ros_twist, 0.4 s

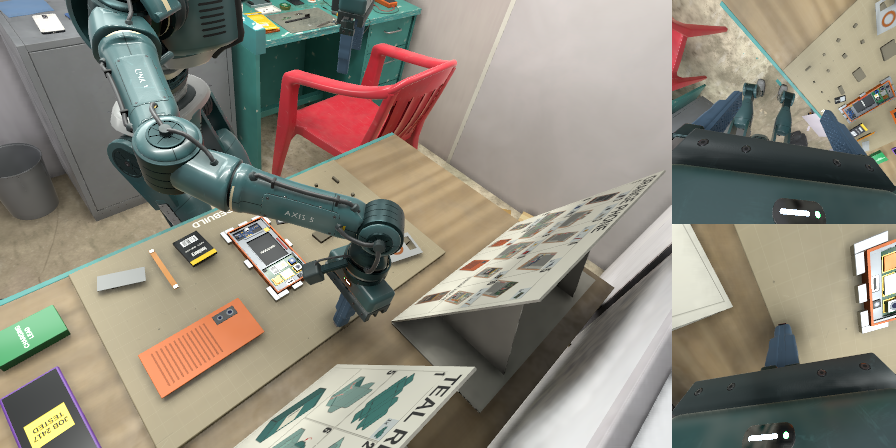R 536 -475 21, -10 -12 -99, -75 66 0, 0. L 414 -47 273, 0 0 -100, 0 -100 0, 110. Base. Camera 543 -834 614, -9 69 -72, 96 25 12

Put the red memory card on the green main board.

right_twist: {linear: {x: -0.014, y: -0.006, z: 0.000}, angular: {x: -0.01, y: -0.01, z: 0.52}}
right_gripper: {position: 0.000}
left_twist: {linear: {x: 0.000, y: 0.000, z: 0.000}, angular: {x: 0.00, y: 0.00, z: 0.00}}
left_gripper: {position: 0.110}
cmd_vel: {linear: {x: 0.000, y: 0.000}, angular: {z: 0.000}}
